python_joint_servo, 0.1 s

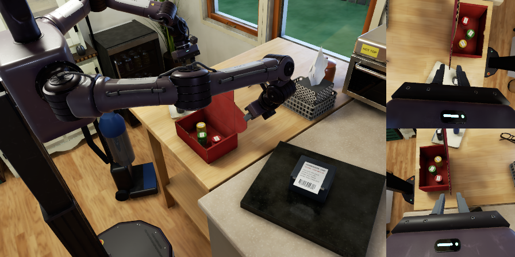R joints 91 39 -108 43 -74 49 -172, 611 -301 216, 0 59 -81, 100 1 0, 28. L joints 106 22 -122 73 -49 34 -118, 604 66 232, 0 -37 -93, -100 -3 1, 28. Torso joints 921. Base. Camera 28 -921 887, 37 67 -64, 83 -55 -10
right.servo_j([1.596, 0.684, -1.890, 0.759, -1.287, 0.860, -3.007])
right.gripper.move(0.028)
left.servo_j([1.848, 0.385, -2.123, 1.273, -0.852, 0.586, -2.062])
left.gripper.move(0.028)
torso.move(0.921)
base.move(0.000, 0.000, 0.000)

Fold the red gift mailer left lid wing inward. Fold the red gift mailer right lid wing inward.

right.servo_j([1.609, 0.660, -1.951, 0.731, -1.263, 0.897, -3.003])
left.servo_j([1.845, 0.369, -2.132, 1.252, -0.847, 0.594, -2.083])
